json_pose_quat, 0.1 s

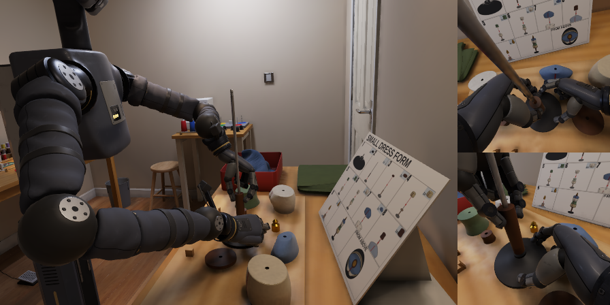R 444 -107 835, -5 67 -74, 98 18 9, 71, tips 19 3 124, 24 88 125, 8 89 125, -10 40 65, -21 39 58. L 440 -75 932, -17 -36 -92, -98 -3 19, 19, tips 16 -31 124, 24 -64 125, 6 -65 125, -9 -40 60, -21 -40 55. Base. Camera 394 -878 1270, 3 97 -25, 100 -5 -8
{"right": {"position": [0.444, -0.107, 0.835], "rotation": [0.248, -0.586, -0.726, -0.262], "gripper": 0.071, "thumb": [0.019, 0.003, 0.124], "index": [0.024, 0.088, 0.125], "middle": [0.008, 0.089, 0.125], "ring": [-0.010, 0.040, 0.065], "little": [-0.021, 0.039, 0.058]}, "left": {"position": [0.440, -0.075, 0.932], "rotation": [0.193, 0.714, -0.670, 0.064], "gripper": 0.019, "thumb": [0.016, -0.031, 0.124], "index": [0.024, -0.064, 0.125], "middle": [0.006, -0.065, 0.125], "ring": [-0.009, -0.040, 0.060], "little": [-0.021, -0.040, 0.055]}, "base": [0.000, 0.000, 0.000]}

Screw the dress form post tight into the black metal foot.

{"right": {"position": [0.443, -0.106, 0.825], "rotation": [0.247, -0.589, -0.725, -0.259], "gripper": 0.068, "thumb": [0.015, 0.006, 0.124], "middle": [0.006, 0.088, 0.125], "ring": [-0.010, 0.041, 0.065]}, "left": {"position": [0.441, -0.075, 0.930], "rotation": [0.202, 0.545, -0.814, 0.019], "gripper": 0.003, "thumb": [0.016, -0.041, 0.121], "index": [0.023, -0.059, 0.124], "middle": [0.006, -0.060, 0.123], "ring": [-0.009, -0.041, 0.057], "little": [-0.021, -0.041, 0.053]}}
